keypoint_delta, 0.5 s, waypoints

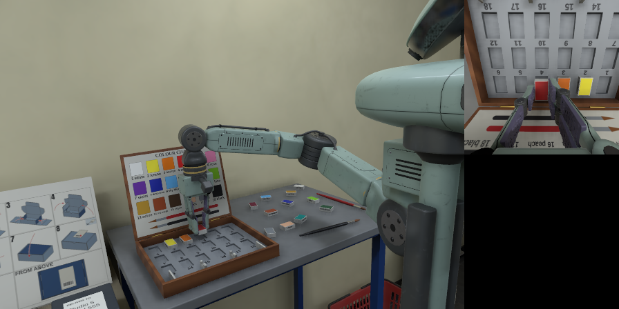R -113 369 851, 0 100 0, -87 0 -50, 24. Base. Camera 422, -1 20 98, 100 6 0

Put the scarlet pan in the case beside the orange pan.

R500511499491500496508500506 B500500500
